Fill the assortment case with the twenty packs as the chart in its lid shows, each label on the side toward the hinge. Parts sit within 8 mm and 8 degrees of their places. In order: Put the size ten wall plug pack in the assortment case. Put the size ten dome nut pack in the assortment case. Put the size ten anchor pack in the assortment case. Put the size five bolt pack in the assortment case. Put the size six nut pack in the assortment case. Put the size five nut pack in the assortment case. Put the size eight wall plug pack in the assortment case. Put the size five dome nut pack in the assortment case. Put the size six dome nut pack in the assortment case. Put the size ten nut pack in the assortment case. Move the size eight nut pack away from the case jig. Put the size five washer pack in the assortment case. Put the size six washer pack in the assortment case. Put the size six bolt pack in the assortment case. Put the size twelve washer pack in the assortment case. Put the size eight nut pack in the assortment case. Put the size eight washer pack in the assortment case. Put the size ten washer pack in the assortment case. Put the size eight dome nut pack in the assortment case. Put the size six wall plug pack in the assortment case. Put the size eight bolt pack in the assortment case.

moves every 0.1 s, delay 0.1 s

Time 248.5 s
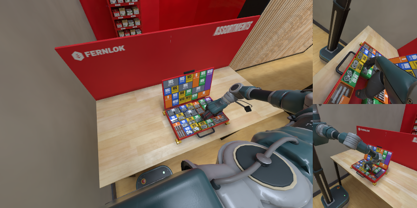C555 R593656332499600497405498467075t514502624i523591625m506591625r490541564l478540558e614557284 E480555

R505498484
Rr500500501
Rl500499501
hold
hold
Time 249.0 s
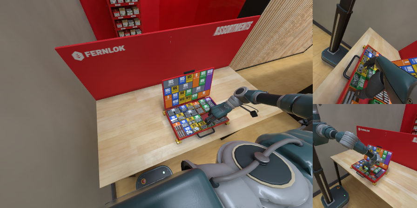C555 R595655326499600497405498467075t514502624i523591625m506591625r490540566l478539559e617554278 E480555

Rl501500500 B500498501
B500495502
B500491504
B499487506
B499483508
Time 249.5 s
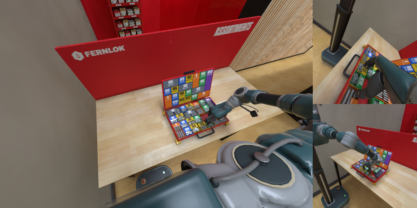C555 R595655326499600497405498467075t514502624i523591625m506591625r490540566l479539560e617554278 E480555

B499480509
B499477510
B499474512
B499471514
B499468515
